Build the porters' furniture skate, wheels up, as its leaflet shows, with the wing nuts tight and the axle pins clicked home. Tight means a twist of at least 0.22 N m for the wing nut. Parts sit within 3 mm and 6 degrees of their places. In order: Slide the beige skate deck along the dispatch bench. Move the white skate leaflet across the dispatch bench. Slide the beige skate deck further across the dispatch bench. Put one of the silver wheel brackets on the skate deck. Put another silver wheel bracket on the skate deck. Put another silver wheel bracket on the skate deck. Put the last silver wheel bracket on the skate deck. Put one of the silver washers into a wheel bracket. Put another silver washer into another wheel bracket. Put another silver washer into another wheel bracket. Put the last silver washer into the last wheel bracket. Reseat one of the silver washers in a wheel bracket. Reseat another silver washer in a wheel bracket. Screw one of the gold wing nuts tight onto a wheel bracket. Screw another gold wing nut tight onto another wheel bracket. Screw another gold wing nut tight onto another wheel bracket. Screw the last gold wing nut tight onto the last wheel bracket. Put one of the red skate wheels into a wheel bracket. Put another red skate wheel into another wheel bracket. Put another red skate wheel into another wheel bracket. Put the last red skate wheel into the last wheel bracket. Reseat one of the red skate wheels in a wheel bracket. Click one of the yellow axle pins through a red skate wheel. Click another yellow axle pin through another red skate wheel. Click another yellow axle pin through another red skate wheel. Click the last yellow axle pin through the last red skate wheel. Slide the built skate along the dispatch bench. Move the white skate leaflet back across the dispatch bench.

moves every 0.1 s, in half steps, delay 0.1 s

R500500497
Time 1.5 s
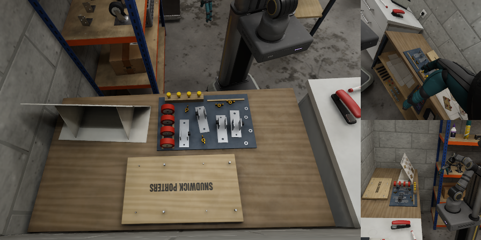C564 R517655457500600500528500404081t513490603i518589604m503590605e582605501

R501498496
R501492484501502501500
R502480466503504506500e507492490
R505464439506508511500e512486481
R511450409508510515500e517478473
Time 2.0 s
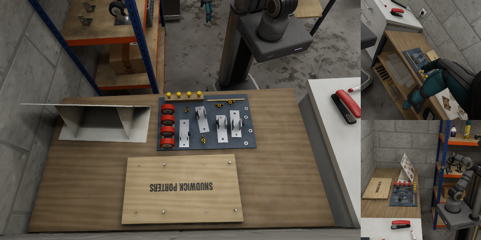C564 R517653455499600500527501404081t513490603i518589604m503590605e582604501

R521438378509512520500e524472462
R536432347508514521500e529468451
R558432318505516524500e535466442
R582438295502516524500e539466435
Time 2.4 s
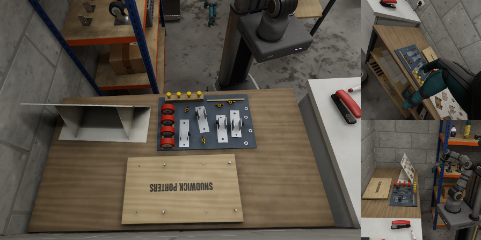C564 R520644437490599506520508402081t513490603i518589604m503590605e585600495

R610450277498516523500
R641470265495512520500
R672494264492510514500
R700522271490506507500e545482416
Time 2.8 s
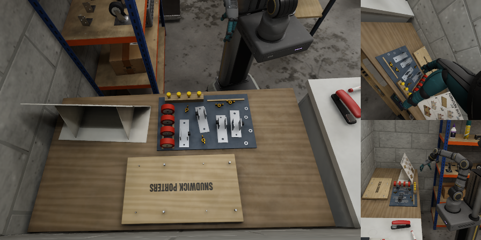C564 R535636405479597508511510401081t513490603i518589604m503590605e592595485

R722550289487502499500e547488415
R737572314487500491500e544492418
R744590345488496483500e538498421
R741600377491496478500
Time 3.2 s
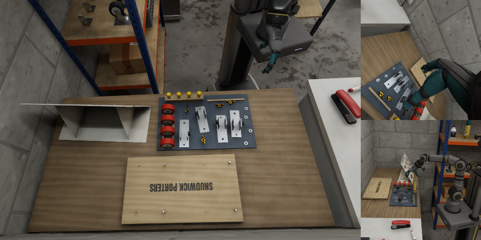C564 R567643373478597503509505401081t513490603i518589604m503590605e598593472

R729602410493494475500
R710594439495494473500
R683582463498494473500
R649566481499496477500
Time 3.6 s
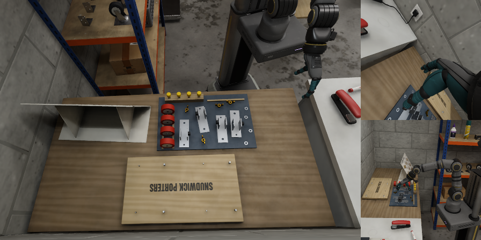C564 R605659358491600500512501401081t513490603i518589604m503590605e604593459

R610550491501498482500
R569532496501498487500
hold
hold
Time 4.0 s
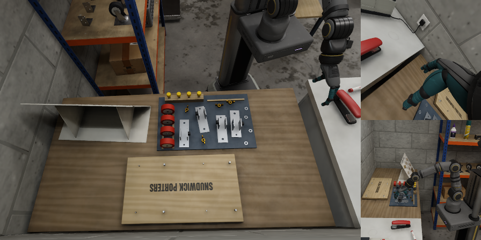C564 R618665356499600500514500401081t513490603i518589604m503590605e606594456

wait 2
R500500500
hold
B500498498
B499489490
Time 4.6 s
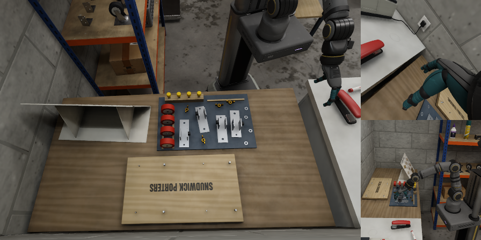C564 R619666356500600500514500401081t513490603i518589604m503590605e606594456

B496474477
B494459464
B492448455
B491442449
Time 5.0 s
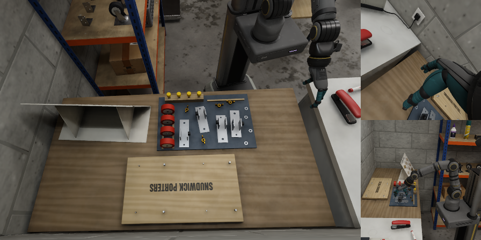C564 R598666354500600500507500400081t513490603i518589604m503590605e589594453

B490440447
B490443449
B492451457
B495463467
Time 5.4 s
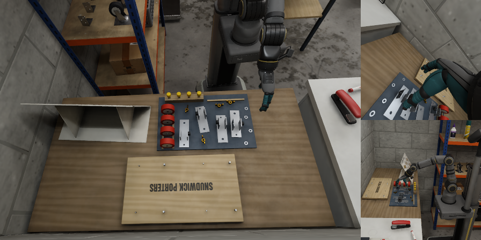C564 R555666353500600500492500400081t513490603i518589604m503590605e561594453

B497478480
B500489492
B506488499
B514476501
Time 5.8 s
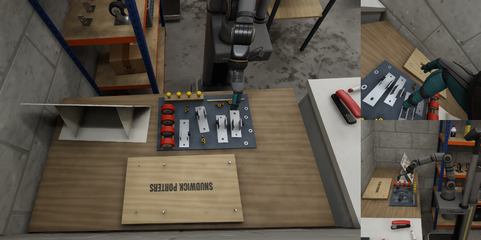C564 R540666354500600500487500401081t513490603i518589604m503590605e553594453

B521462500
B526453500
B528448500
B528448499
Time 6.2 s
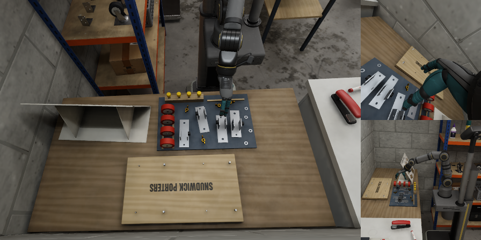C564 R525666345500600500487500401081t513490603i518589604m503590605e535594442

B526452499
B521461499
B515473500
R504498502 B507487500
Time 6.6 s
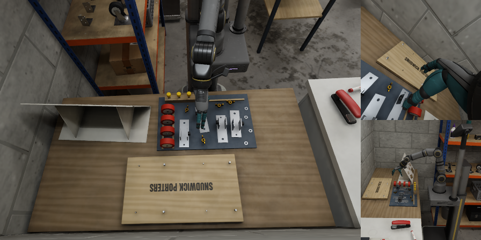C564 R507666335500600500487500401081t513490603i518589604m503590605e522594435

hold
hold
hold
hold
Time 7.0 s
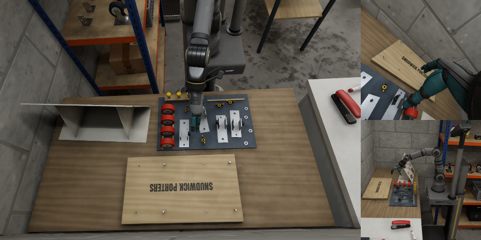C564 R505666334500600500487500401081t513490603i518589604m503590605e518594433

R522492475500496500500
R548486451501492503500
R578486419500488504500
R598492398501486507500
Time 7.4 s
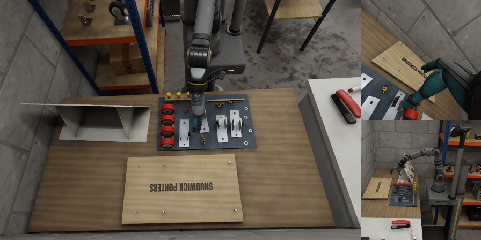C564 R508665330499600500489500401081t513490603i518589604m503590605e519595429

R611496387501484507500
R616502382501484507500
R616516382499482506500
R614536386499484506500
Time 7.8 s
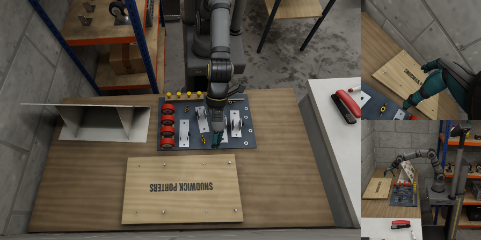C564 R524664313495600501497501400081t513490603i518589604m503590605e524602413

R604566396497484505500
R590594409498486504500
R576620424498488504500
R564638434498490504500
